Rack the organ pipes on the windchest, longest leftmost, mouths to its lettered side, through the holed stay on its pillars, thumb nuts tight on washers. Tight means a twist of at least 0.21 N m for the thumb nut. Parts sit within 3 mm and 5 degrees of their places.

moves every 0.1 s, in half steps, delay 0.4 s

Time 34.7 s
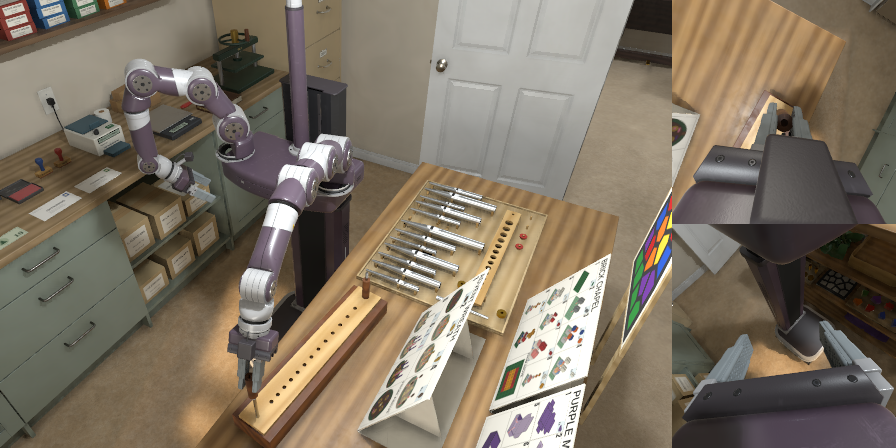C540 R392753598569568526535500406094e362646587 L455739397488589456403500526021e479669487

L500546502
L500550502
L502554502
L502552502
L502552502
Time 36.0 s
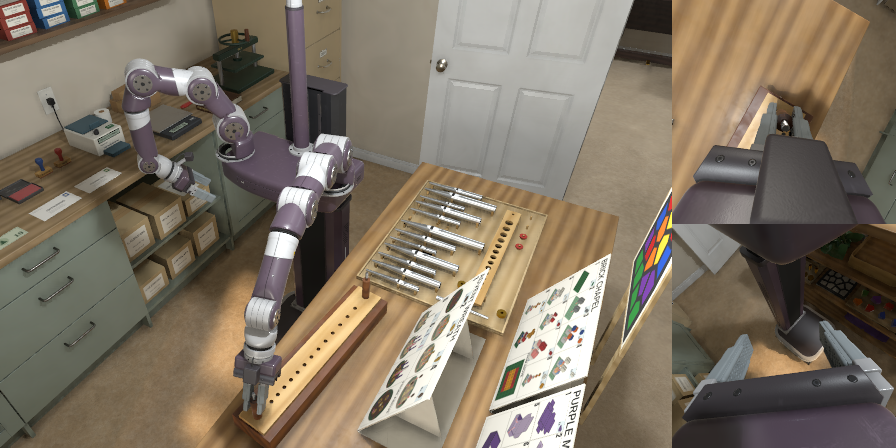C540 R392753598569568526535500406094e362646587 L455762397488589456403500526035e478684484

hold
L502480502
L502460502
L502440504
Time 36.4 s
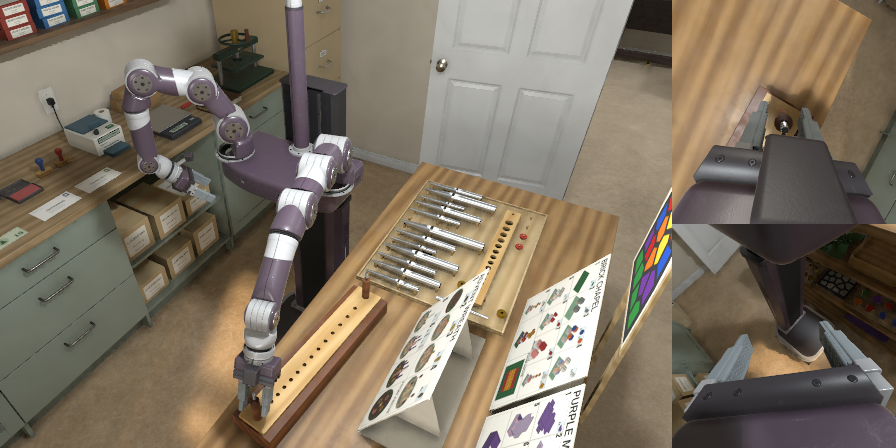C540 R392753598569568526535500406094e362646587 L454762397489589456403500526044e478684484

L507430507
L526430524502500500500
L550438542504502498500
L571452558506502497500
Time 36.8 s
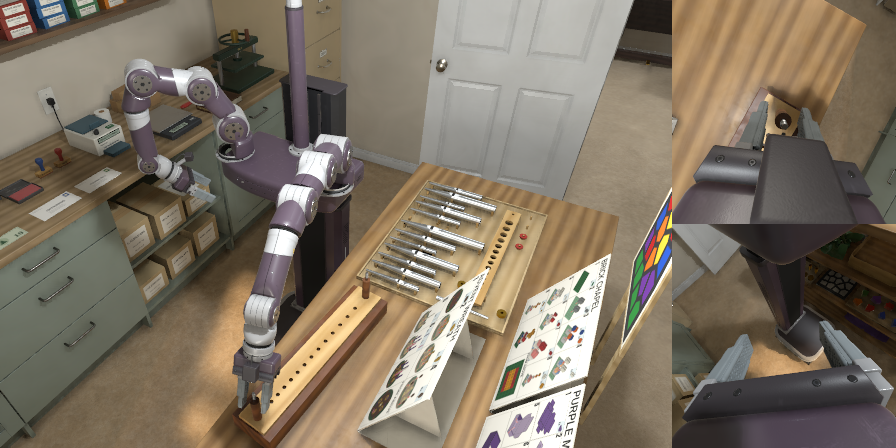C540 R392753598569568526535500406094e362646587 L455756397489589456403500526044e478679485

L584466569506502497500
L589474575508504495500
L591478574508504495500
L591484574510502495500
